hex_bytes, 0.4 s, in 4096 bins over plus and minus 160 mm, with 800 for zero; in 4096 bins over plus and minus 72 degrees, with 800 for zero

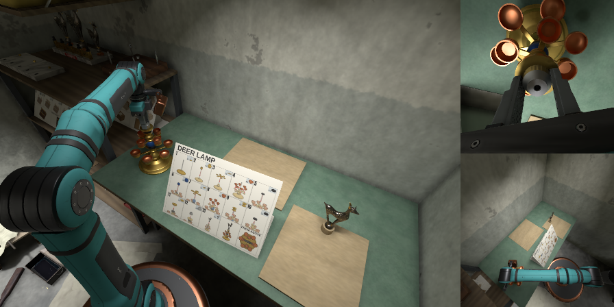R -357 565 800, 0 100 0, -4 0 100, 32. Camera 805, 2 67 74, 100 -2 0

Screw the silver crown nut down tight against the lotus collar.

8008008007FF802D47CF8
